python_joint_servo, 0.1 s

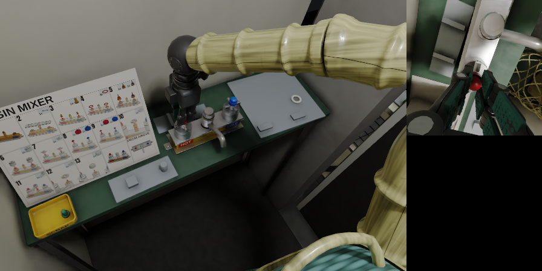R joints 158 5 31 107 -18 -57 116, 636 6 142, 0 0 -100, -98 -20 0, 16. Torso joints 465. Base. Camera 147 155 832, 50 -22 -84, -29 -95 8
arm.servo_j([2.755, 0.079, 0.542, 1.863, -0.311, -0.998, 2.027])
arm.gripper.move(0.016)
torso.move(0.465)
base.move(0.000, 0.000, 0.000)

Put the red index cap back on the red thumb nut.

arm.servo_j([2.740, 0.071, 0.535, 1.872, -0.313, -0.976, 2.027])
arm.gripper.move(0.008)
